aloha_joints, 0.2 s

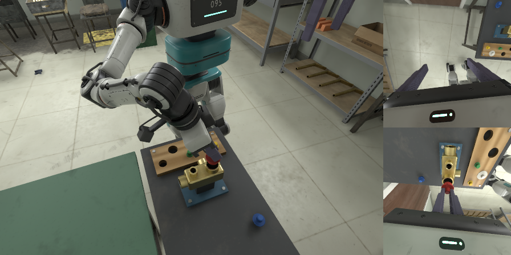R joints 59 47 -34 85 84 -102 134, 535 -280 181, 12 41 -91, -96 29 0, 15. L joints 136 26 -112 81 -51 97 -131, 462 146 374, 0 0 -100, 0 -100 0, 128. Torso joints 357. Base. Camera 762 -488 610, -58 35 -74, 54 84 -2
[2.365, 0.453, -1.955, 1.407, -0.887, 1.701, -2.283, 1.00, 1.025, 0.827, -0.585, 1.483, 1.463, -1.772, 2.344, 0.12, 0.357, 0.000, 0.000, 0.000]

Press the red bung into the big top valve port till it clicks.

[2.365, 0.454, -1.955, 1.407, -0.886, 1.702, -2.283, 1.00, 1.009, 0.831, -0.584, 1.486, 1.458, -1.757, 2.338, 0.00, 0.357, 0.000, 0.000, 0.000]
